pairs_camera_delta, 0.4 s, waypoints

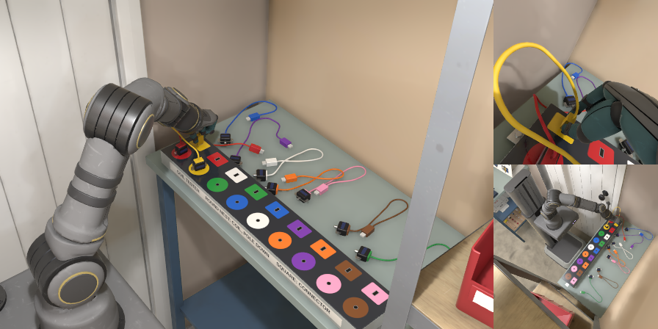R -106 -61 1487, -16 56 81, 78 -43 45, 2, tips 13 30 105, 15 51 106, 5 37 53. Base. Camera 1838, 1 -76 -65

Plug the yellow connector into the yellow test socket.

position x=+0 y=+10 z=+7 rotation rx=-0.5 ry=+0.1 rz=-0.1 grip=-2 thumb thumb_x=+1 thumb_y=+23 thumb_z=-10 index index_x=+2 index_y=-23 index_z=-10 middle middle_x=+0 middle_y=+0 middle_z=+1 | base forward=+0 left=+0 turn_left=+0.0
